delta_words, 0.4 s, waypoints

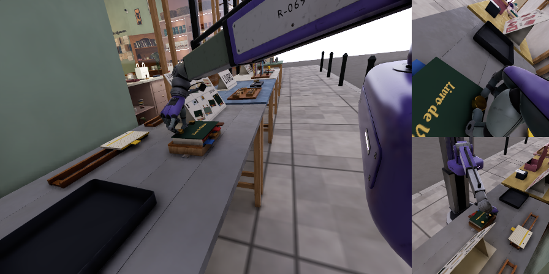R -127 244 644, 1 100 0, -44 1 -90, 7, tips 18 28 104, 18 67 105, 7 33 70, -8 29 65, -17 31 56. Base. Camera 1107, -5 39 92, 99 12 0

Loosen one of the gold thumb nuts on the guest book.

R right 2 up 1 away 1 cw 52 open 8t500496499i499505500m500502514r500501505l500499510 B500500500
